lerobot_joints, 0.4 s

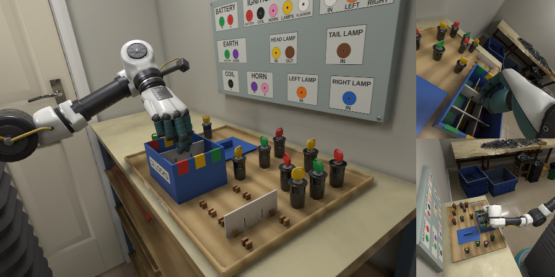R joints 36 -1 74 -44 -103 77, 530 -340 952, 2 -8 -100, 1 -100 8, 0, tips 15 41 124, 23 54 125, 7 53 125, -10 43 56, -22 41 51. Torso joints 391. Base. Camera 318 -825 1163, 47 81 -35, 84 -54 -11
{"j1.pos": 35.6, "j2.pos": -1.1, "j3.pos": 74.4, "j4.pos": -44.2, "j5.pos": -103.2, "j6.pos": 77.3, "grip.pos": 0, "thumb_x.pos": 15.0, "thumb_y.pos": 40.6, "thumb_z.pos": 123.8, "index_x.pos": 23.1, "index_y.pos": 53.6, "index_z.pos": 125.3, "middle_x.pos": 6.7, "middle_y.pos": 53.0, "middle_z.pos": 125.1, "ring_x.pos": -9.8, "ring_y.pos": 43.0, "ring_z.pos": 55.8, "little_x.pos": -22.0, "little_y.pos": 41.4, "little_z.pos": 50.7, "t1.pos": 391.0, "forward.pos": 0.0, "left.pos": 0.0, "turn_left.pos": 0.0}

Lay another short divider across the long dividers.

{"j1.pos": 34.9, "j2.pos": -1.1, "j3.pos": 73.4, "j4.pos": -44.0, "j5.pos": -102.0, "j6.pos": 78.5, "grip.pos": 0, "thumb_x.pos": 17.1, "thumb_y.pos": 60.2, "thumb_z.pos": 115.9, "index_x.pos": 21.3, "index_y.pos": 44.5, "index_z.pos": 121.5, "middle_x.pos": 5.4, "middle_y.pos": 42.1, "middle_z.pos": 119.4, "ring_x.pos": -10.0, "ring_y.pos": 42.4, "ring_z.pos": 55.6, "little_x.pos": -21.6, "little_y.pos": 41.4, "little_z.pos": 50.6, "t1.pos": 391.0, "forward.pos": 0.0, "left.pos": -0.2, "turn_left.pos": 0.0}
